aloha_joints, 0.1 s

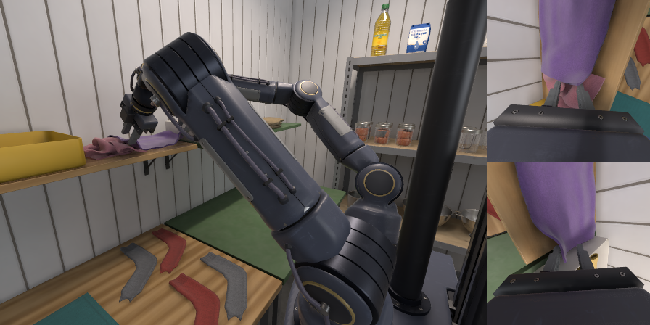R joints -7 47 39 54 -75 66 -43, 713 -84 474, 70 -7 -71, 71 -8 70, 32. L joints -6 40 26 58 -58 55 -56, 713 124 473, 70 0 -71, -71 0 -70, 31. Torso joints 590. Base. Camera 21 505 585, 55 -79 -27, -82 -57 1
[-0.100, 0.701, 0.449, 1.019, -1.005, 0.957, -0.971, 0.29, -0.119, 0.823, 0.681, 0.942, -1.311, 1.152, -0.743, 0.29, 0.590, 0.000, 0.000, 0.000]

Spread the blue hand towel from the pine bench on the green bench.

[-0.108, 0.663, 0.454, 1.039, -0.994, 0.981, -0.970, 0.34, -0.121, 0.779, 0.683, 0.982, -1.305, 1.164, -0.729, 0.34, 0.590, 0.000, 0.000, 0.000]
